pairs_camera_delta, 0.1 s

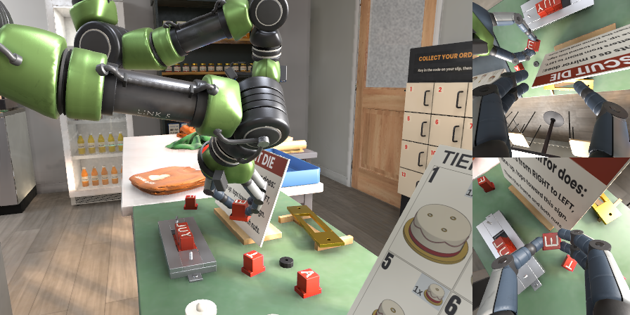R 6 84 648, 20 65 73, 95 5 -30, 21, tips 0 -19 145, 12 19 146, -12 19 147. L 58 -57 718, -3 100 -5, 7 6 100, 71, tips 0 45 145, 12 -43 146, -12 -44 146. Base. Camera 328, -2 -98 -21

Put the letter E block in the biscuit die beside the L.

R: position x=-47 y=-4 z=+26 rotation rx=-0.2 ry=-13.2 rz=-2.8 grip=-15 thumb thumb_x=+0 thumb_y=+8 thumb_z=-2 index index_x=+0 index_y=-7 index_z=-2 middle middle_x=+0 middle_y=-7 middle_z=-2 | L: position x=+56 y=-44 z=+11 rotation rx=+2.6 ry=+12.9 rz=+1.6 grip=+1 index index_x=+0 index_y=+0 index_z=+0 middle middle_x=+0 middle_y=+0 middle_z=+0 | base forward=+0 left=+0 turn_left=+0.0
